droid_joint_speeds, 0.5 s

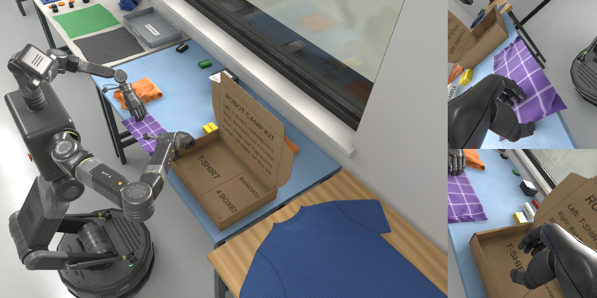R joints 102 75 -107 122 79 -41 15, 426 -241 192, 8 6 -99, 79 61 10, 39, tips 15 20 124, 21 74 126, 4 74 126, -13 75 122, -28 76 109. L joints 64 60 -88 89 118 -52 -77, 420 252 16, 1 -4 -100, -5 100 -4, 45, tips 15 -17 124, 21 -76 125, 4 -76 126, -13 -77 122, -27 -79 109. Torso joints 321. Base. Camera -55 -1234 1385, 39 55 -74, 82 -57 1

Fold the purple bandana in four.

[0.00, 0.00, 0.00, 0.00, 0.00, 0.00, 0.00, 0.59, 0.000, 0.000, 0.000, 0.000, 0.000, 0.000, 0.000, 0.000, 0.000, 0.000, 0.000, 0.000, 0.000, 0.000, 0.000, 0.00, -0.01, 0.00, -0.02, 0.01, -0.02, -0.02, 0.61, 0.000, 0.008, 0.002, 0.001, 0.001, 0.001, 0.000, 0.005, 0.000, 0.000, 0.005, 0.000, 0.000, 0.006, 0.000, 0.000, 0.000, 0.000, 0.000]
